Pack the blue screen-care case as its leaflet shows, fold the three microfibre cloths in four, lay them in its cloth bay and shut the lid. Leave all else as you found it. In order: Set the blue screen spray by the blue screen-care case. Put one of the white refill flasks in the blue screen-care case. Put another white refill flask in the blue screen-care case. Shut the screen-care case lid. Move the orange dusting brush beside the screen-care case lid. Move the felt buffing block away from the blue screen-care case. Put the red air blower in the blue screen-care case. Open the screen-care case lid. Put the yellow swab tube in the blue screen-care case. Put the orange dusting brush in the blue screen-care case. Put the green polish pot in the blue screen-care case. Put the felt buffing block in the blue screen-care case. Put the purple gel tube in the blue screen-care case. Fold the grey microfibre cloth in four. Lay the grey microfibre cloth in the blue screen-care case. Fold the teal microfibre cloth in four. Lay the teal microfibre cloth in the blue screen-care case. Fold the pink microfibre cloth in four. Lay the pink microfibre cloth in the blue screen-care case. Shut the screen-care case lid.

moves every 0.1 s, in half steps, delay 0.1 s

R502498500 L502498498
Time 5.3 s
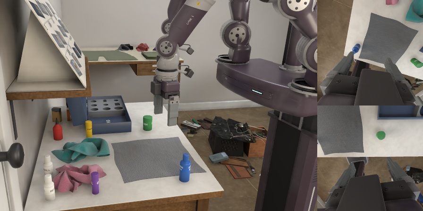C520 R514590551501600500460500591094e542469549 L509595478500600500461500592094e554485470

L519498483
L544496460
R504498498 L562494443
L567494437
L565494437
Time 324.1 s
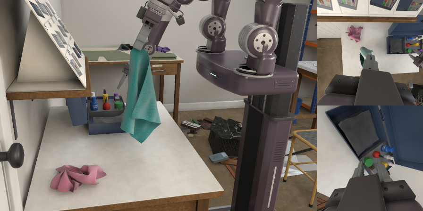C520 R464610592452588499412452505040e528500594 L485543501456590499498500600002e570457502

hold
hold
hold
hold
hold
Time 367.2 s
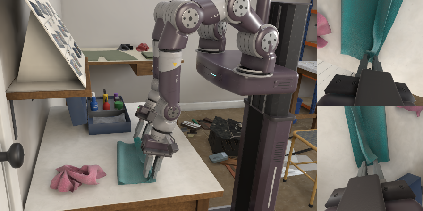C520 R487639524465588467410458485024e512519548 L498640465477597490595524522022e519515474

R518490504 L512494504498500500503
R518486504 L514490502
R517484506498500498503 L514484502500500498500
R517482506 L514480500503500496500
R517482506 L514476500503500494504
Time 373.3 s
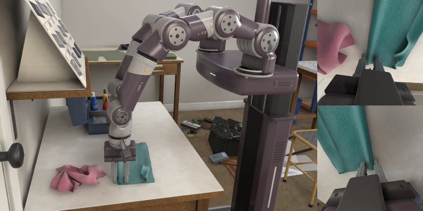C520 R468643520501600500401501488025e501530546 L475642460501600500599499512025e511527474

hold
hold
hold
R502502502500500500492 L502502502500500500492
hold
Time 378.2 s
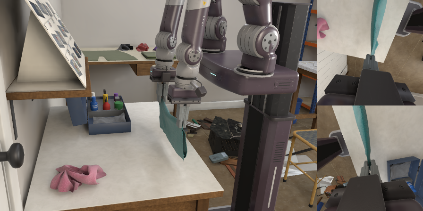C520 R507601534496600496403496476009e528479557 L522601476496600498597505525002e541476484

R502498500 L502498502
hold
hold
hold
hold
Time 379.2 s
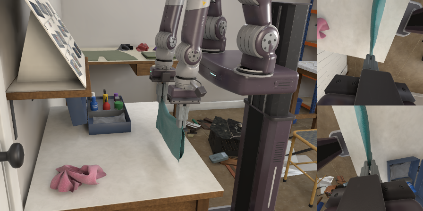C520 R507601534496600496403496476009e528479557 L522601476496600498597505525002e541476484

hold
hold
hold
hold
hold
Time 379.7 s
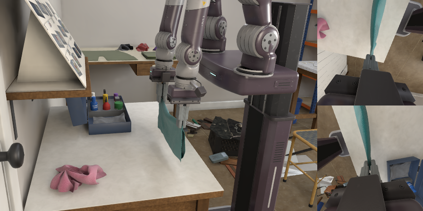C520 R507601534496600496403496476009e528479557 L522601476496600498597505525002e541476484

hold
hold
hold
hold
hold
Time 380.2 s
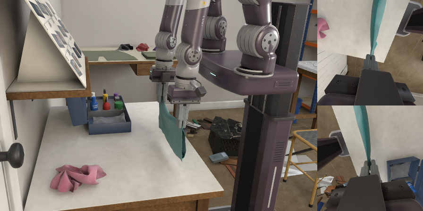C520 R507601534496600496403496476009e528479557 L522601476496600498597505525002e541476484

hold
hold
hold
hold
hold
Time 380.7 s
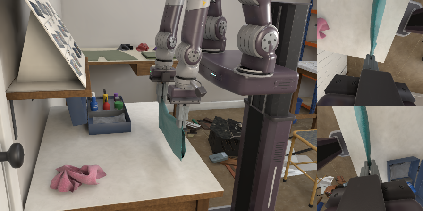C520 R507601534496600496403496476009e528479557 L522601476496600498597505525002e541476484

hold
hold
hold
hold
R502450502 L502450502
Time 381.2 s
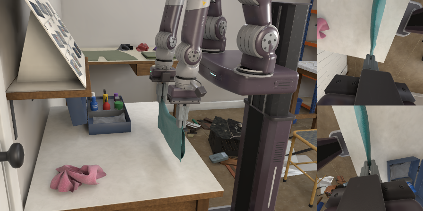C520 R507601534496600496403496476009e528479557 L522601476496600498597505525002e541476484

R502400502 L502400502
R506368503 L504368503
R505370505 L506368503e609442547
R502414502 L502412502e572470532
R500486502 L500484502e511498506
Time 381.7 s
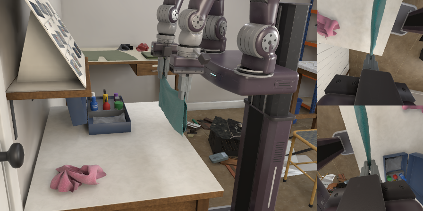C520 R508575534496600495403495476009e539466570 L523574476495600498597506525002e561462493

R494602497 L494604497e412544462
R494672497e417588410 L494672497e361588439
R494552497 L496552497e466528483
R500404500 L500402500
R513468508 L513466510
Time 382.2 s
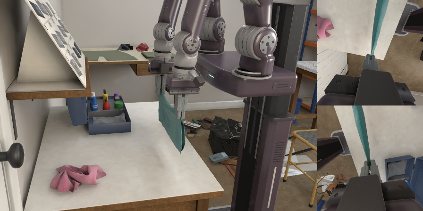C520 R505588533497600497403496476009e532474562 L520588475496600498597504525002e549470488

R515618512 L515618512
R494634499 L496636497
R487562492 L487562492
R496508497
hold
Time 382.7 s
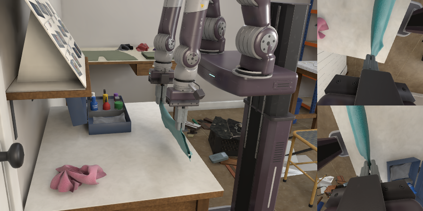C520 R506603533497600497403496476009e527480556 L521602475496600498597504525002e541477484

L511494508
L504498503
hold
hold
hold
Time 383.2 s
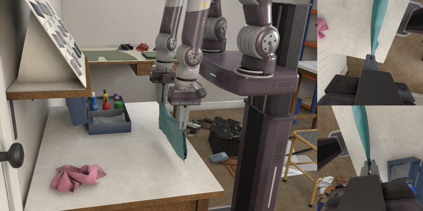C520 R507602534496600496403496476009e527480556 L522602476496600498597505525002e542477484

hold
hold
R504498503
hold
hold
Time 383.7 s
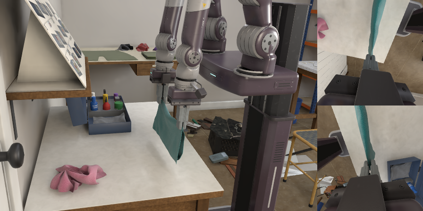C520 R508602534496600496403496476009e527480556 L522602476496600498597505525002e542477484

hold
hold
hold
hold
hold
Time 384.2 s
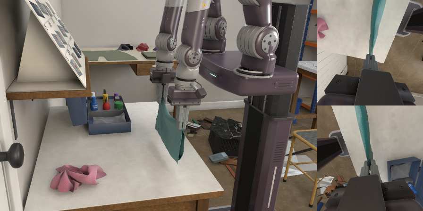C520 R508602534496600496403496476009e527480556 L522602476496600498597505525002e542477484

hold
hold
hold
hold
hold
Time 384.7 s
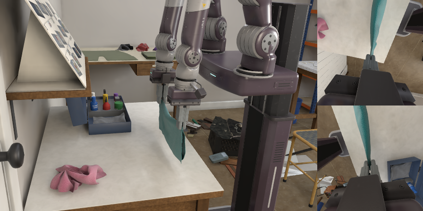C520 R508602534496600496403496476009e527480556 L522602476496600498597505525002e542477484

hold
hold
hold
hold
hold
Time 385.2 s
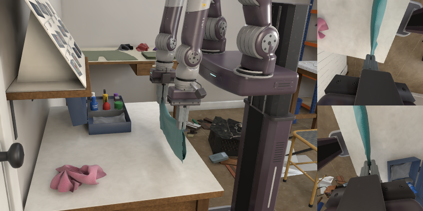C520 R508602534496600496403496476009e527480556 L522602476496600498597505525002e542477484

hold
hold
hold
hold
hold
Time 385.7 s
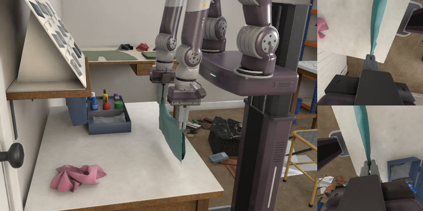C520 R508602534496600496403496476009e527480556 L522602476496600498597505525002e542477484

hold
hold
hold
hold
hold
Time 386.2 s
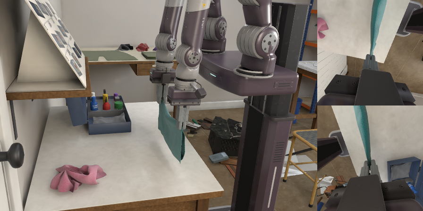C520 R508602534496600496403496476009e527480556 L522602476496600498597505525002e542477484

hold
hold
hold
hold
hold
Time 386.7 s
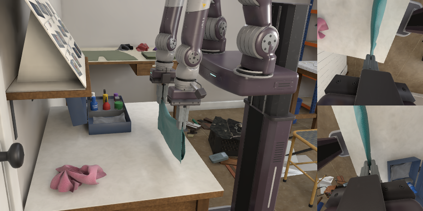C520 R508602534496600496403496476009e527480556 L522602476496600498597505525002e542477484

hold
hold
hold
hold
R506510503 L504510503
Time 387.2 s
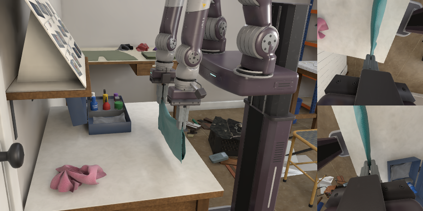C520 R508602534496600496403496476009e527480556 L522602476496600498597505525002e542477484

R508524503500500498500 L506524503
R506530503 L506530503
R502528502 L504528501
R496526501e491512493 L498526500500500498500e487526494
R488524498 L488524498
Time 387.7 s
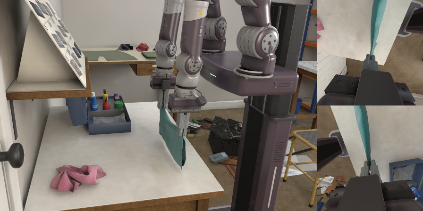C520 R508609534498600497403497476009e525484554 L523608476496600498597504525002e538482483

R478522495 L480522497
R471520494500500502500 L472520496
R469522494 L467520494500498500500
R468522496 L467520494
R468522496 L469522494500500500500
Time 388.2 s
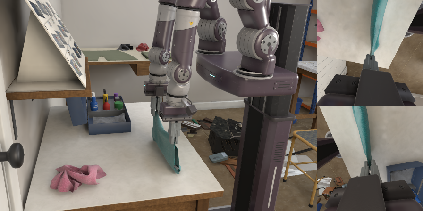C520 R501615533497600497403497476009e520491551 L516615474497600499597503525002e533489481

R469524494 L469524494
R467526494 L469526494
R467528494500500500500 L469526494500500500500
R469528494 L467526494
R469528494502500500500 L467528494
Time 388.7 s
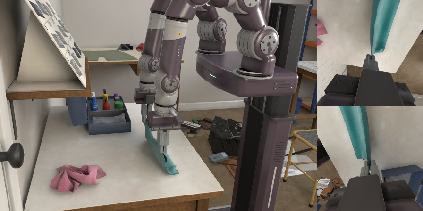C520 R492622531498600497403497476009e513499550 L507622472498600499597502525002e526497480

R468528496 L469528494
R469526494 L469528494
R471526494500500500500 L471526494500500500500
R472524496 L473524494
R472522496500500500500 L472522496500500500500
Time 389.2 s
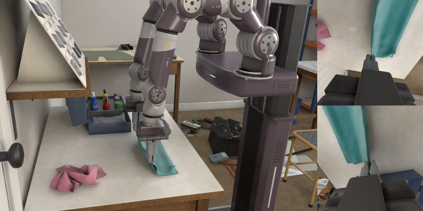C520 R484630529498600498403498476009e508508549 L498630470499600499597501525002e521506479

R474522495 L476522497
R474522495502500500500 L476520495500500500500
R474522497502500498500 L474520495
R474522497 L474522495500500500500
R476522495 L474522495
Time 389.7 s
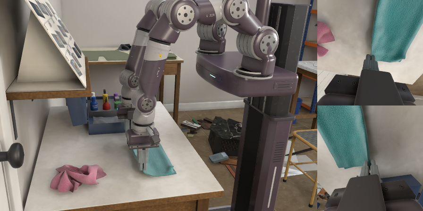C520 R477636527500600500403500475009e504517548 L491636469500600500597501525002e517513478

R480518495500500500500 L478516497500500500500
R484512498 L484512498
R484508498 L486508498
R486508498500500502510 L488508498500500500516
hold
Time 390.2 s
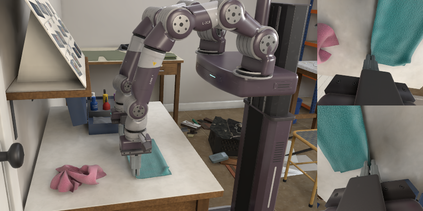C520 R471641526500600500403500475009e501523548 L486641468500600500597500524005e514520478

hold
hold
R502498502500500500497
hold
R500498502500500500513 L500498500500500500510
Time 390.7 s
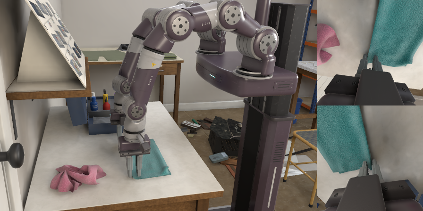C520 R471641526500600500403500475016e501525548 L486641467500600500597500524018e514521477

hold
R502494500 L500494502
R500486500 L500484502
R498474502498500500503 L498474502500500500504
R498460502 L500462502
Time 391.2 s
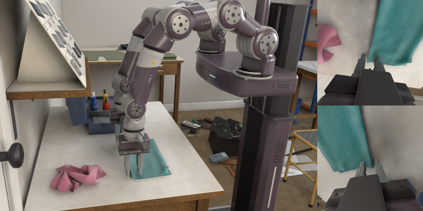C520 R470640525500600500403500475032e501524548 L485639467500600500597500524032e514520478

R502450502500500500505 L502448502500500500504
R504438503 L504438503
R506432503500500500504 L506432501500500500504
R510438503 L510438503
R512450504 L512450504
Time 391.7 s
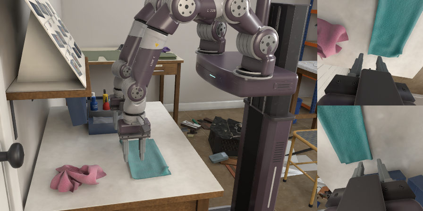C520 R471625526500600499403500475041e503512550 L485625467500600500597500524040e517508479

R508470503 L508470503
hold
hold
hold
hold
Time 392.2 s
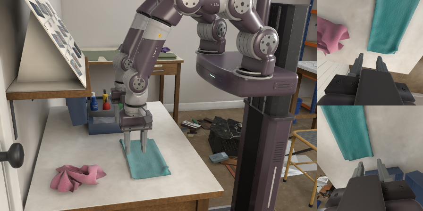C520 R472620526500600500403500475041e505506551 L486620468500600500597500524040e520502479

R504498503
hold
hold
hold
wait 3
R510500501500514500500 L498500512500512500500
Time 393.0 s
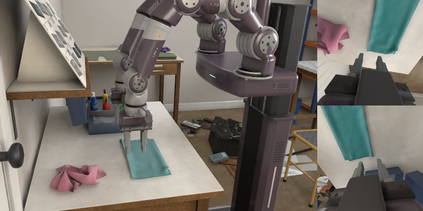C520 R472620526500600500403500475041e505506551 L487620468500600500597500524040e520502479

R518502500498528502500 L497504520502526498500
R524502501497532504500 L497506524504532499500
R524500501497532504500 L497504526504532499500
R524502501498534502500 L497504524504534499500
R522502501498534502500 L497506524504534497500
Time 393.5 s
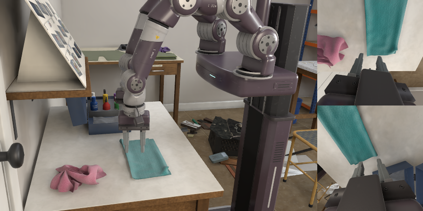C520 R477621526498600499400498500041e507504551 L486621473502600502600498501040e518504481

R522502501498532502500 L497506524504532497500
R524502501496532501500 L497506524504532499503
R524502501496534503500 L497504524504532499500
R522502499497534504500 L499506524504532499500
R522502499498534502500 L497506524504532499500
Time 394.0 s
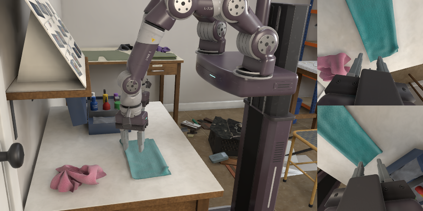C520 R482622526494600497405496531041e510503549 L484623478506600505596496471043e516506484

R522502499498532502500 L497506524504532499500
R520502499498532502500 L497504522504532499500
R521504497498534502500 L499504522504532499500
R521504495496534501500 L497504524504532499500
R521504493496534503500 L497506524504532499500
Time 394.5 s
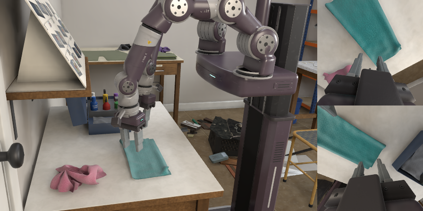C520 R487623525492600498419495558041e513502547 L483625484510599507583496444043e514509487

R526504485495532505500 L497506524504534499500
R531508476493532507503 L499506522503532496500
R534510468491532507500 L497504522502532498500
R533510464489532509500 L497504522504532499500
R529510462489532509500 L497506522504532499500
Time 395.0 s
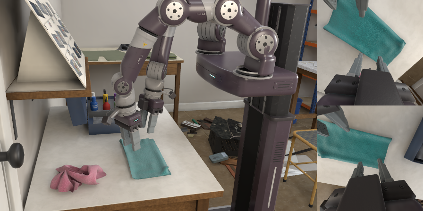C520 R494625518485599495439494579044e520505544 L482627490514599506562496422043e512512491

R530512460491532509500 L497506524504532499500
R530512460491530507500 L497506524504532497500
R530510460489530507500 L497506522504532497503
R527510461489532509503 L497504522504532499500
R525512463491530509500 L499508520504530499500
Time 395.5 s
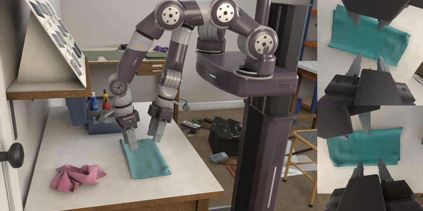C520 R502629508475597493464498593044e532512543 L481629495518598506536499407046e510515495

R517526476495518505500 L498520514502520500500
R507538493 L501534506
R502542502 L502540502
R502538502498500500500 L500538500
R502530502 L500530502
